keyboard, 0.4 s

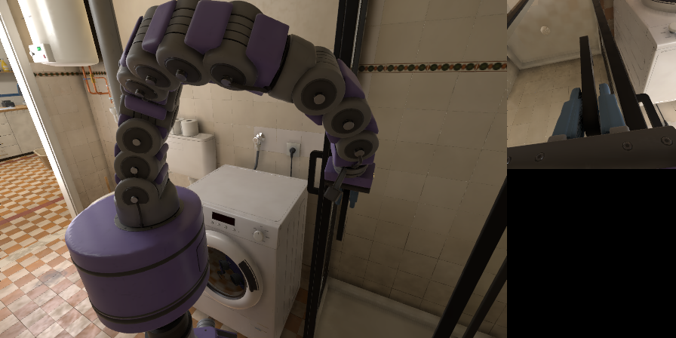R 227 306 502, 20 90 39, -88 0 47, 22. Base. Camera 1452, -1 40 92, 100 2 0

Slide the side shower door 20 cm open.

> d58 s32 x22
